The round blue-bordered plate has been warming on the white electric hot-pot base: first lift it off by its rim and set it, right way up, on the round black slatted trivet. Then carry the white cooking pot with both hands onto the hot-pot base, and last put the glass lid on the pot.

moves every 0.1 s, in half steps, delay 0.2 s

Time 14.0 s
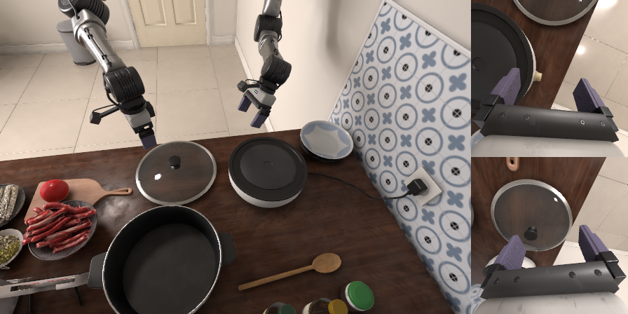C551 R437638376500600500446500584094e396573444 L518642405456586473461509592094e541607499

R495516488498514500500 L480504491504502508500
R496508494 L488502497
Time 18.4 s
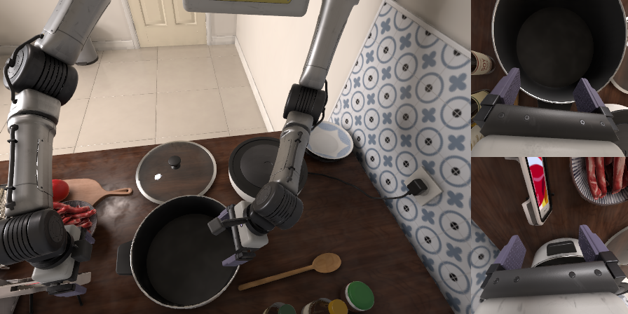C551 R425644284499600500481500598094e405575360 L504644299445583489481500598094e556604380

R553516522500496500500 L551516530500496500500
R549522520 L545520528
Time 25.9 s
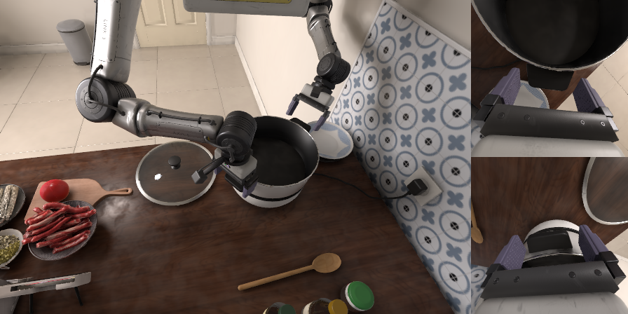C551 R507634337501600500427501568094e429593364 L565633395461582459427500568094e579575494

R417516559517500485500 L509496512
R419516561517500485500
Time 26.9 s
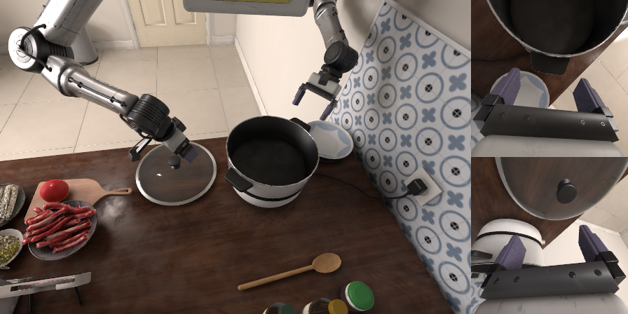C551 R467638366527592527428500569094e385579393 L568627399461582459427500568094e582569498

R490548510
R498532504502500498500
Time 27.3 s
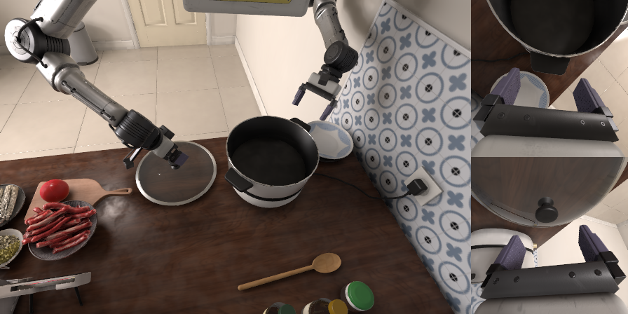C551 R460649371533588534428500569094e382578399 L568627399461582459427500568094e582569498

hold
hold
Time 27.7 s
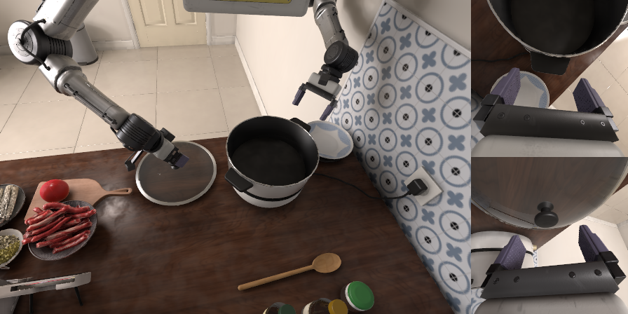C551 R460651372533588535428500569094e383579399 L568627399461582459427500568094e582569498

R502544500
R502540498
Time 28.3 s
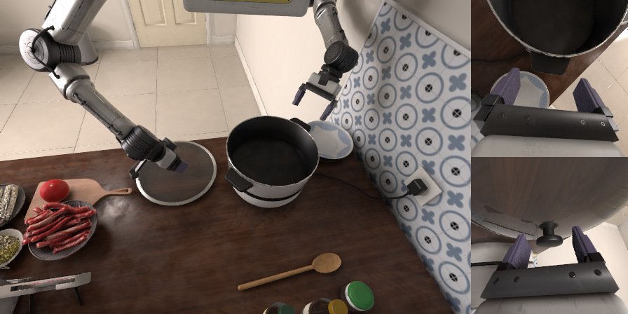C551 R460662371534588535428500569069e387583399 L569627399461582459427500568094e582569498

R500500500
hold
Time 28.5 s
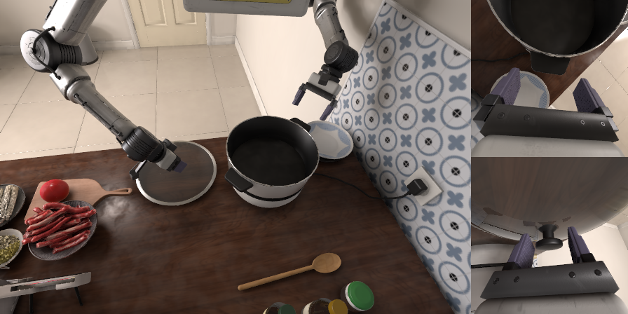C551 R460662371534588535428500569060e387584399 L568627399461582459427500568094e582569498

R500500500500500502460
R502500500500500502460
R502500500500500500460
R500500500
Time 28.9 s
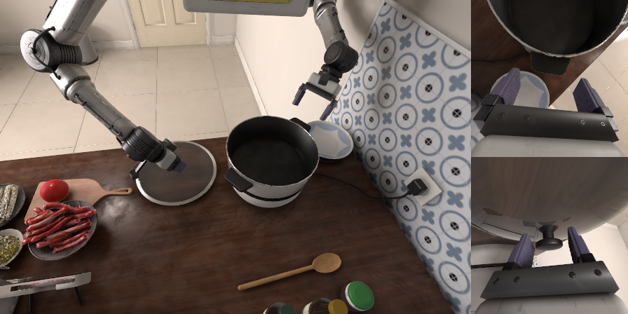C551 R460662371533588535428500569060e387584399 L568627400461582459427500568094e582569498

R498500500500500500460
R500500500500500500460
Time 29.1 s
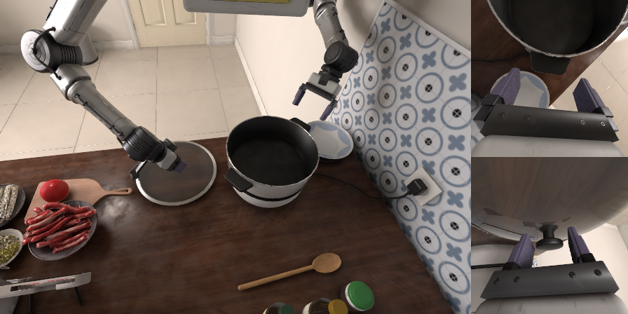C551 R460662371533588535428500569056e387584399 L569627399461582459427500568094e582569498

R500500500500500500490
R500500500500500500490
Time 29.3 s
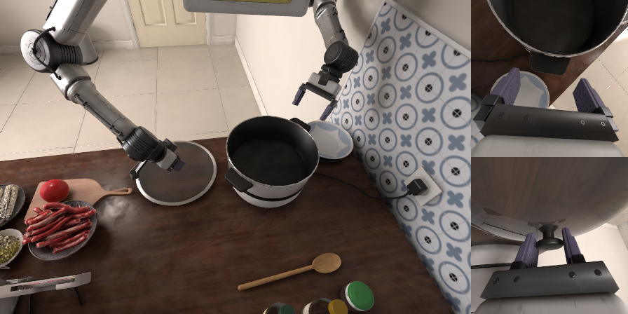C551 R460663371533588535428500569042e387584399 L568627399461582459427500568094e582569498

R500496500500500500490
R496474500
R494446500
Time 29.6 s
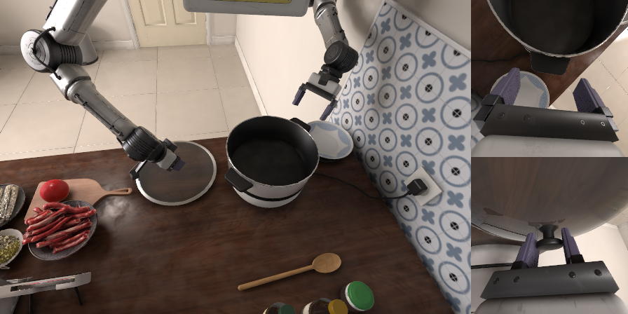C551 R460663371533588535428500569041e387584399 L568627399461582459427500568094e582569498

R488418497
R486398497
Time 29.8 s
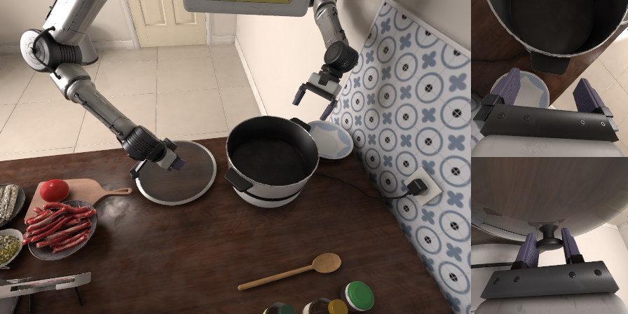C551 R460661372533588535428500569041e386583399 L569627400461582459427500568094e582569498

R484390499
R484390499
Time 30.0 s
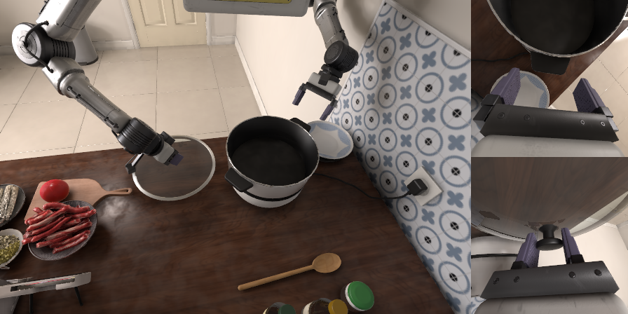C551 R459653372533588535428500569041e383579399 L569627400461582459427500568094e582569498

R486392499
R490392500
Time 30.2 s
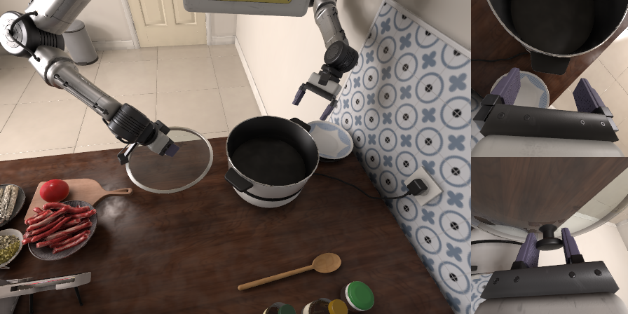C551 R457641371533588534428500569041e378574399 L569627400461582459427500568094e582569498

R508398500
R530410497e501486470
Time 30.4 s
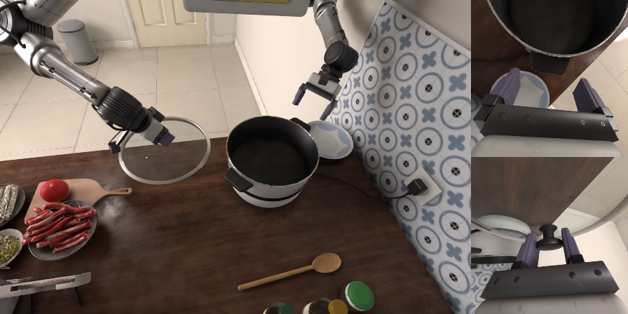C551 R456629371533588534428500569041e374568399 L569627400461582459427500568094e582569498

R566444495
R594476492
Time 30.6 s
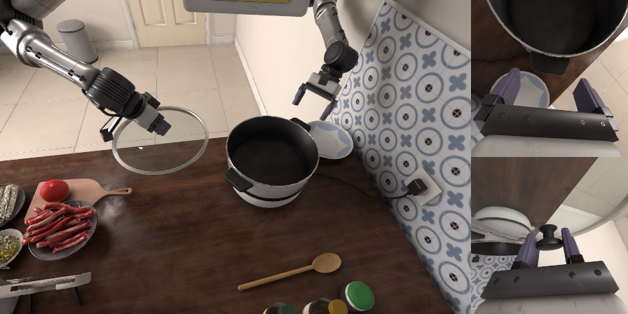C551 R456618372533588535428500569041e372563398 L568627400461582459427500568094e582569498

R610494493
R610498495
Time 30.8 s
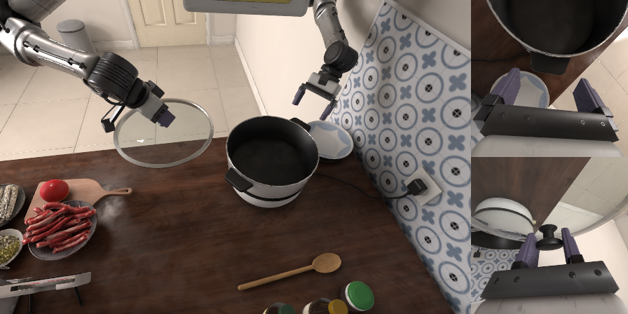C551 R462611371532588535428499569041e375565393 L568627400461582459427500568094e582569498

R606498495
R608496493
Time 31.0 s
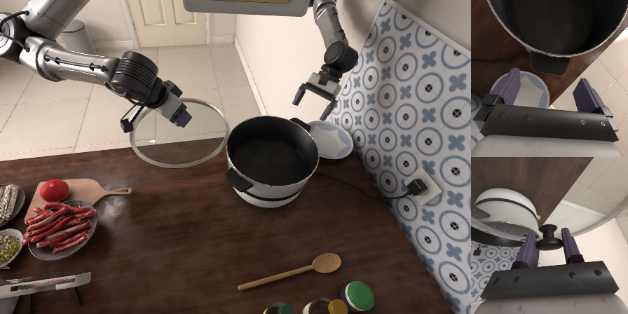C551 R474611370533588535428499569041e384575387 L569627400461583459427500568094e582569498

R608498493
R608498493
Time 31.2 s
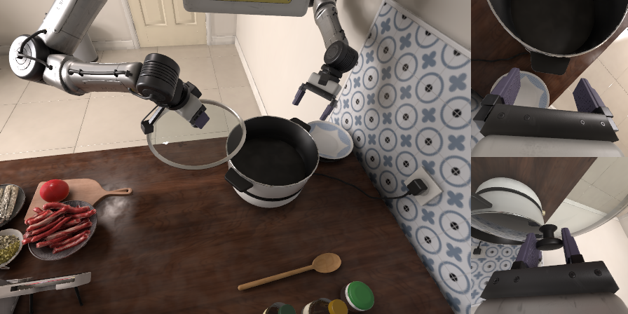C551 R485611370533588535428499569041e394583381 L568627400461582459427500568094e582569498

R606496493
R606496493
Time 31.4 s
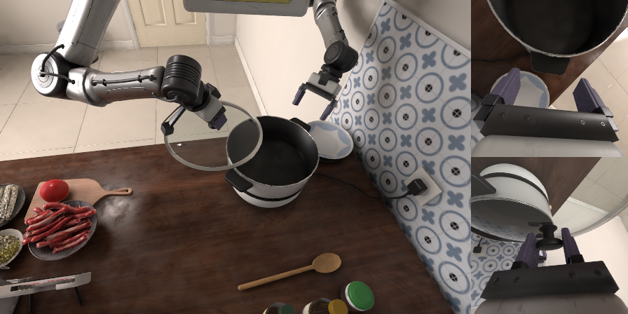C551 R497611369533588535428500569041e405589375 L569627400461583459427500568094e582569498

R604496492
R602498494
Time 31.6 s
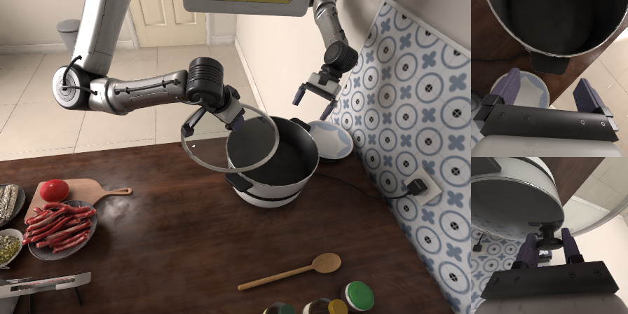C551 R509611368533588535428499569041e417593371 L568627400461583459427500568094e582569498

R590500494
R576508495
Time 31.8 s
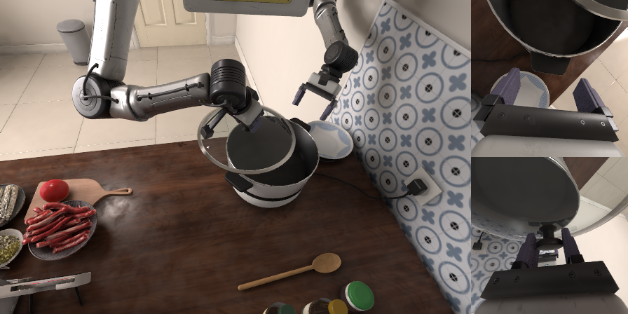C551 R520611368533588535428499569041e429595367 L568627399461583459427500568094e582569498

R548522496
R524534499
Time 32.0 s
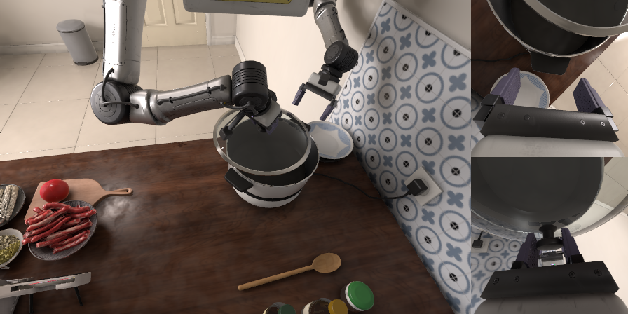C551 R531611367533588535428500569041e439596365 L569627399461583459427500568094e582569498

R504532498
R498520498
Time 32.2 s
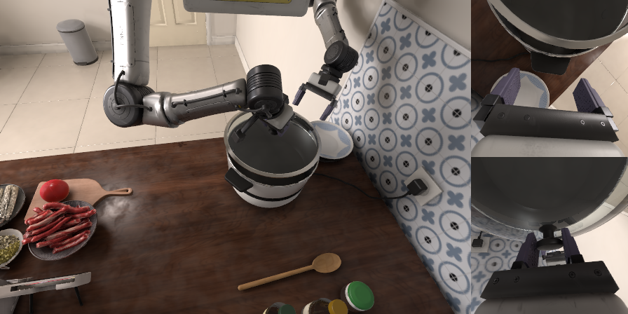C551 R537613367533588535428500569041e445597365 L569627399461583459427500568094e582569498

R498508498
hold
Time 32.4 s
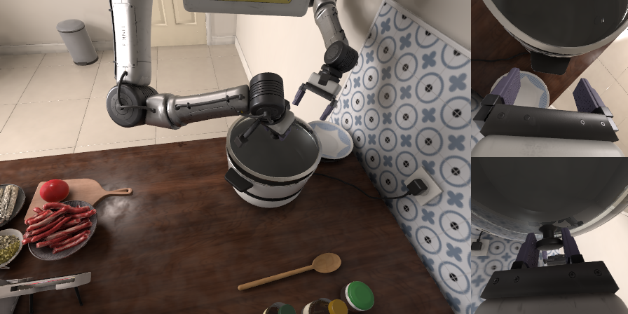C551 R538617367533588535428500569041e445598366 L568627400461582459427500568094e582569498

hold
hold
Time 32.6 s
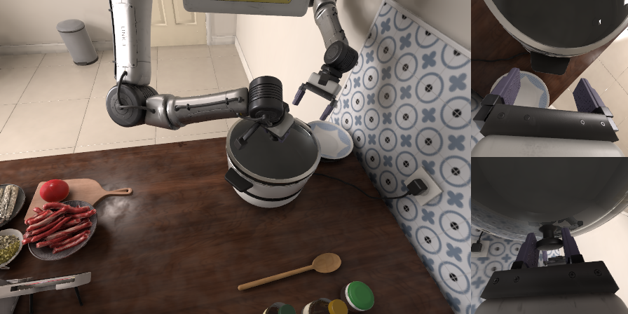C551 R538619366533588535428500569041e445598366 L568627400461582459427500568094e582569498

R500506500
R500514500
R500514500e494498500
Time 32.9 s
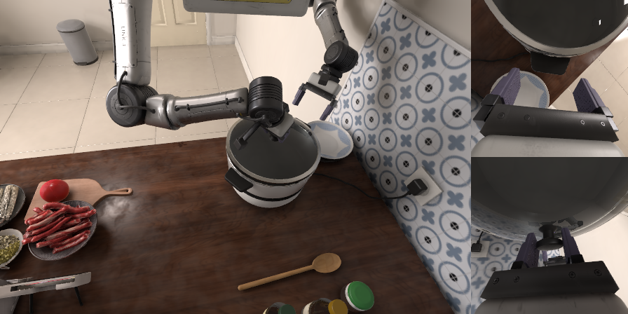C551 R538619367533588535428500569041e445598366 L568627400461582459427500568094e582569498

R500508498
R498504498
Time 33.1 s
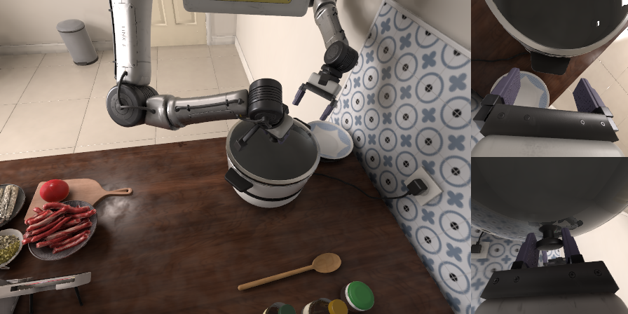C551 R538621367533588535428500569041e444598367 L569627400461582459427500568094e582569498

R500502498
R500500500
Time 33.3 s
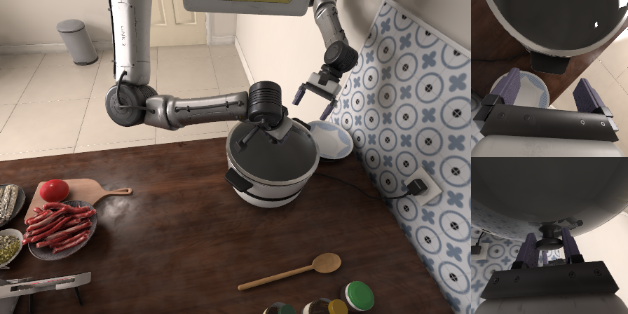C551 R538622367533588535428500569041e444598367 L568627400461582459427500568094e582569498

hold
hold
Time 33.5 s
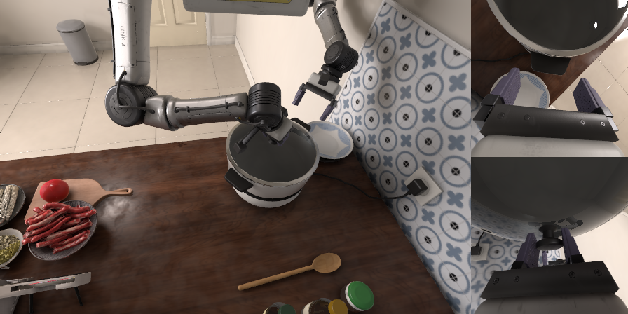C551 R538622366533588535428500569041e444598367 L568627400461582459427500568094e582569497

R500502500500500500529
hold
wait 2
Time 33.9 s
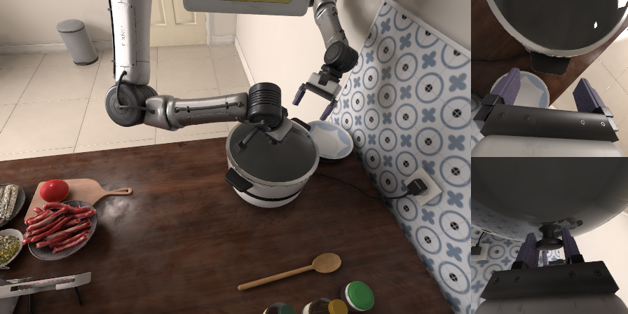C551 R538622366533588535428500569041e444598367 L568627399461582459427500568094e582569497

hold
hold
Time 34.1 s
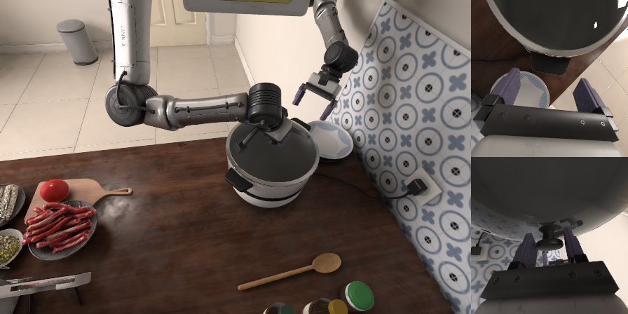C551 R538622366533588535428500569053e444598367 L568627399461582459427500568094e582569497

hold
hold
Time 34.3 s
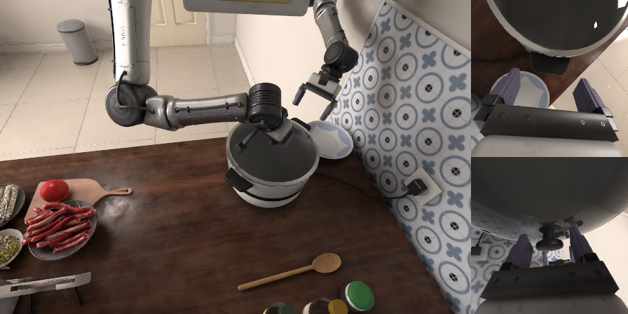C551 R538622366533588535428500569070e444598367 L568627399461582459427500568094e582569497

R500488500
R500468500
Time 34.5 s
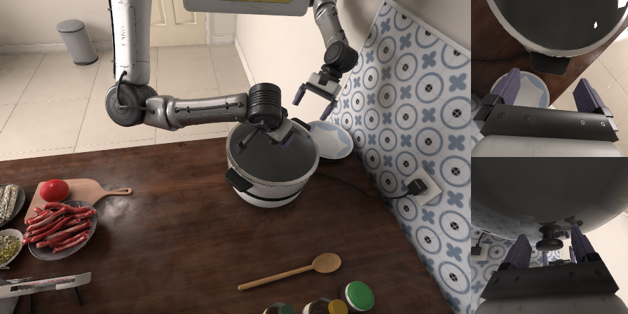C551 R538622366533588535428500569070e444598367 L568627399461582459427500568094e582569497

R488450505
R467440517
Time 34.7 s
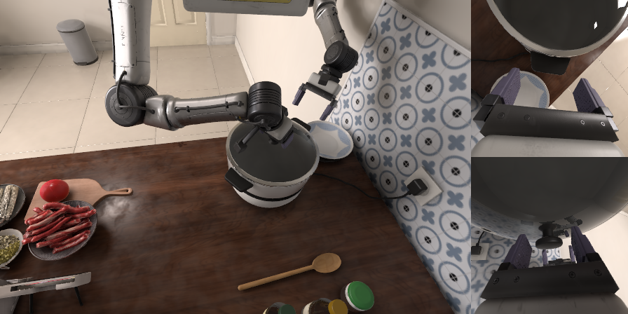C551 R538621367533588535428500569070e444598367 L568627400461582459427500568094e582569497

R443448530
R426466541
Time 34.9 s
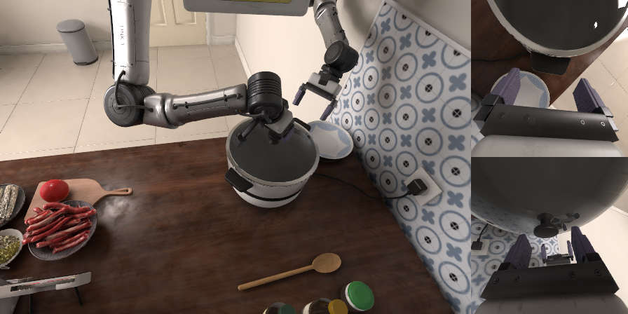C551 R536615367533588534428500569070e444597365 L569627399461582459427500568094e582569497

R424480543
R432486537
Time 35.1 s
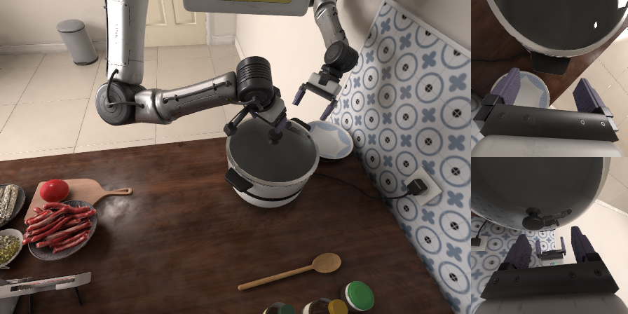C551 R529609371533588534428500569070e439596366 L569627399461582459427500568094e582569498

R449490528
R467494519
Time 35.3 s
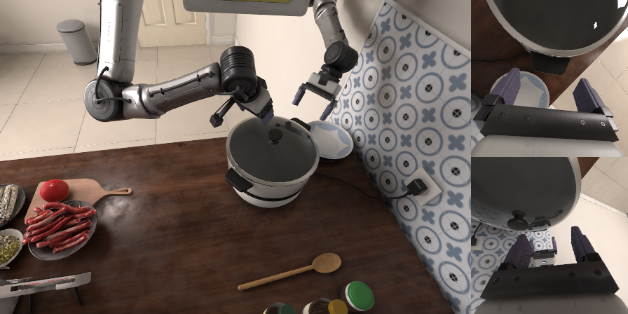C551 R521607375533588534428500569070e432597368 L568627400461582459427500568094e582569497

R482496509
hold
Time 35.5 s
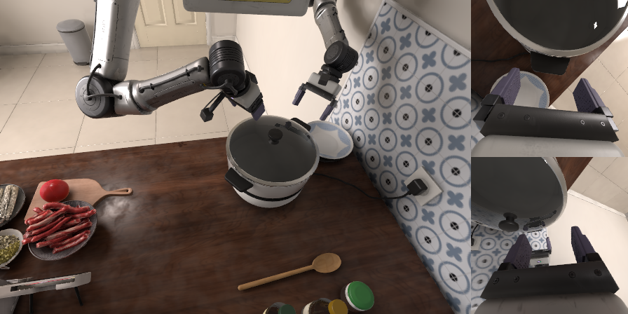C551 R516607378533588534428500569070e426596371 L568627400461582459427500568094e582569497

hold
hold
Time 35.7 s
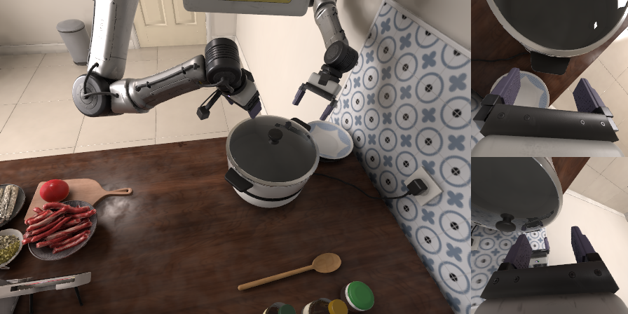C551 R514606379533588535428500569070e424596372 L569627400461582459427500568094e582569498

hold
hold
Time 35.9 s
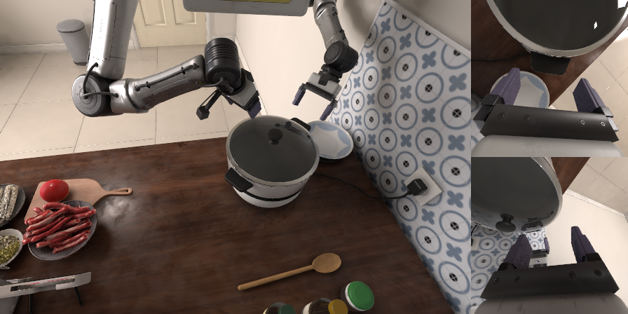C551 R514606379533588535428500569070e424596372 L568627399461582459427500568094e582569498

hold
hold
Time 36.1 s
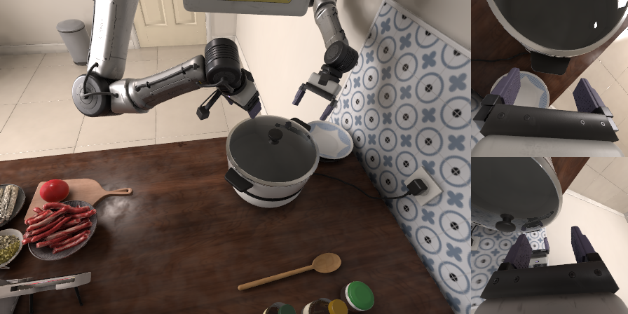C551 R514606379533588535428500569070e424596372 L568627399461582459427500568094e582569497

hold
hold
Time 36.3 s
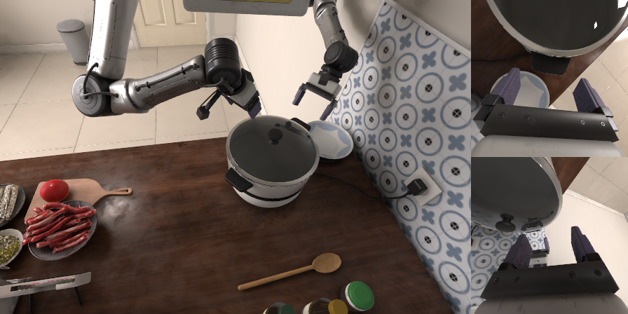C551 R514606379533588535428500569070e424596372 L568627399461582459427500568094e582569497

hold
hold
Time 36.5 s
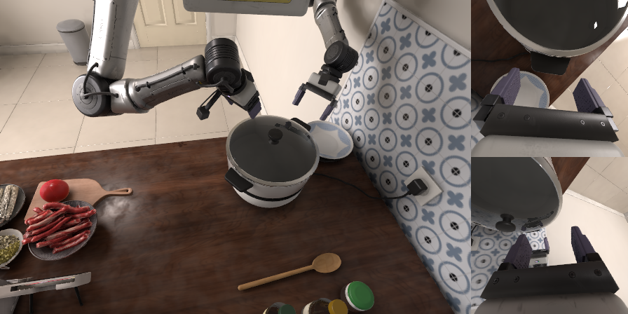C551 R514606379533588535428500569070e424596372 L568627399461582459427500568094e582569497

done
